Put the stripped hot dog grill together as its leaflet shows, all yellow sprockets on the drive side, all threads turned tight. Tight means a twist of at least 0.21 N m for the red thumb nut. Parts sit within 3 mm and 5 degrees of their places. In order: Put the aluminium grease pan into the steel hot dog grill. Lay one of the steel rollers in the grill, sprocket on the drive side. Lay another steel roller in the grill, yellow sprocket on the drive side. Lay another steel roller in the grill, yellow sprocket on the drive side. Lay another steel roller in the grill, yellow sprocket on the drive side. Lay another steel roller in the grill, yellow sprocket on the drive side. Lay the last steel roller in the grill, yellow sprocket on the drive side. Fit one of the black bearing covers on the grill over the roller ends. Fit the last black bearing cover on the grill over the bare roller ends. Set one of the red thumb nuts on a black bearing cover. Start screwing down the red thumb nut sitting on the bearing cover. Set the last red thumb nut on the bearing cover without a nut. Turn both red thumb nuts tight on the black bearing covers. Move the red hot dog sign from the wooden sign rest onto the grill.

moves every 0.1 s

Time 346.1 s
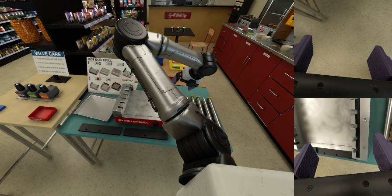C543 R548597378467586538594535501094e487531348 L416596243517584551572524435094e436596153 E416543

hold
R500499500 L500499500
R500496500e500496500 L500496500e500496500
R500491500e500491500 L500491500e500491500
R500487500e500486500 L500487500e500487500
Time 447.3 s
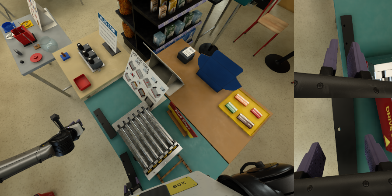C569 R480712189472584547586500551068e568657198 L404663273476578557592500539020e364581202 E483569

R501531494500508500500
R500511498
hold
hold
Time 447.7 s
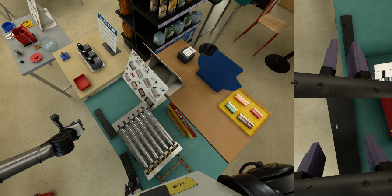C569 R480717188474584548588500547068e564656196 L404663273476578557592500539020e364581202 E483569

hold
hold
hold
R500500501
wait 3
R496516508
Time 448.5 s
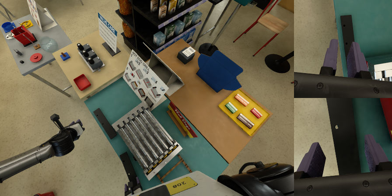C569 R480717188474584548588500547068e564656196 L404663273476578557592500539020e364581202 E483569

R491530517
R490531519
R492523513
R496518509
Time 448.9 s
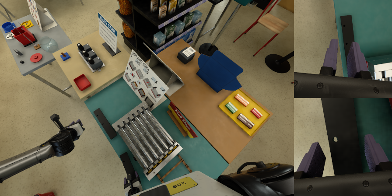C569 R476729195474584548588500547068e557657200 L404663273476578557592500539020e364581202 E483569

R496514508499500500460
R497509506499500500460
R499504502500500500460
R500501500
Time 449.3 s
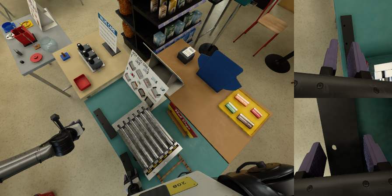C569 R475733197474584548588500547060e555657201 L404663273476578557592500539020e364581202 E483569

R500500500500500500460
R500500500500500500490
R500500500500500500490
R500500500500500500490
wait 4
R499477500
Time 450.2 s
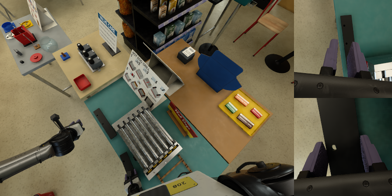C569 R475733197474584548588500547055e554657201 L404663273476578557592500539020e364581202 E483569

R499453500
R500441500
R501442500
R500442500
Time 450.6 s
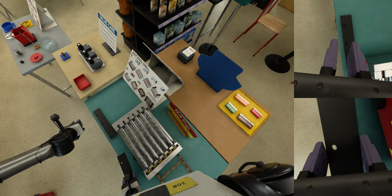C569 R475715197474584547588500547055e563657200 L404663273476578557592500539020e364581202 E483569

R500443501
R505447503500495500500
R510454505500489500500
R516469509501485500500
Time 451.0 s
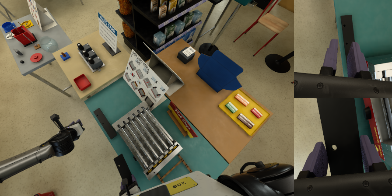C569 R476692198472584546585501552055e569657200 L404663273476578557592500539020e364581202 E483569

R518484511501482500500
R520494511501481500500
R521497511500480500500
R520499510500480500500
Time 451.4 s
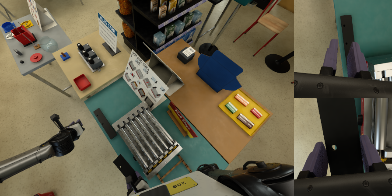C569 R485685202459584536566500575055e581659212 L404663273476578557592500539020e364581202 E483569

R520499510500481500500
R520499511500481500500
R520499510500481500500
R521499510500480500500
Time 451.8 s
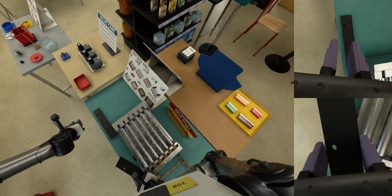C569 R494685207451584523542500591055e592657227 L404663273476578557592500539020e364581202 E483569

R521499510500480500500
R521499511500481500500
R521499510500481500500
R521499509500481500500
